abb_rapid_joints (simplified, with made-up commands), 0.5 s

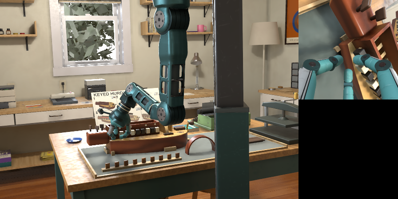R joints 47 -2 114 30 -91 69, 392 -288 113, 28 -48 -83, -55 -79 28, 24, tips 0 -20 153, 17 10 153, -18 10 152. Torso joints 727. Base. Camera -16 1230 503, 16 -98 -14, -99 -16 -3
MoveAbsJ [46.9,-1.8,114.5,30.2,-91.3,69.1], v10, fine, tool0;
g_MoveTo 23.8;
Set_thumb [0.0,-20.3,152.5];
Set_index [17.3,10.0,152.5];
Set_middle [-17.5,10.1,152.3];
Set_torso [727.2];
Set_base [0.0,0.0,0.0];

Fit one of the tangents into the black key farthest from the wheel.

MoveAbsJ [57.3,-6.6,121.6,38.4,-95.5,76.7], v150, fine, tool0;
g_MoveTo 37.2;
Set_thumb [0.0,-27.2,152.5];
Set_index [23.2,13.9,152.5];
Set_middle [-23.5,14.1,152.3];
Set_base [-0.1,0.0,0.0];
